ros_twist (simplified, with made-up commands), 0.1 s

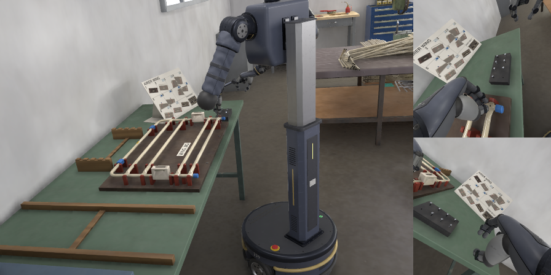R 542 -216 939, 26 22 -94, 72 60 34, 31, tips 15 24 124, 23 70 125, 6 70 125, -10 40 66, -21 39 60. L 410 97 902, -2 -9 -100, -98 20 0, 0, tips 15 -39 125, 21 -54 125, 5 -52 124, -10 -40 66, -22 -39 59. Base. Camera -1193 1333 1562, 76 -54 -37, -61 -79 -11

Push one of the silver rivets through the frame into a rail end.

right_twist: {linear: {x: 0.000, y: 0.000, z: 0.000}, angular: {x: 0.00, y: 0.00, z: 0.00}}
right_gripper: {position: 0.032}
right_thumb: {thumb_x: 0.000, thumb_y: 0.000, thumb_z: 0.000}
right_index: {index_x: 0.000, index_y: 0.000, index_z: 0.000}
right_middle: {middle_x: 0.000, middle_y: 0.000, middle_z: 0.000}
right_ring: {ring_x: 0.000, ring_y: 0.000, ring_z: 0.000}
right_little: {little_x: 0.000, little_y: 0.000, little_z: 0.000}
left_twist: {linear: {x: -0.001, y: -0.006, z: -0.028}, angular: {x: 0.00, y: 0.00, z: 0.00}}
left_gripper: {position: 0.000}
left_thumb: {thumb_x: 0.000, thumb_y: 0.000, thumb_z: 0.000}
left_index: {index_x: 0.000, index_y: 0.000, index_z: 0.000}
left_middle: {middle_x: 0.000, middle_y: 0.000, middle_z: 0.000}
left_ring: {ring_x: 0.000, ring_y: 0.000, ring_z: 0.000}
left_little: {little_x: 0.000, little_y: 0.000, little_z: 0.000}
cmd_vel: {linear: {x: 0.000, y: 0.000}, angular: {z: 0.00}}
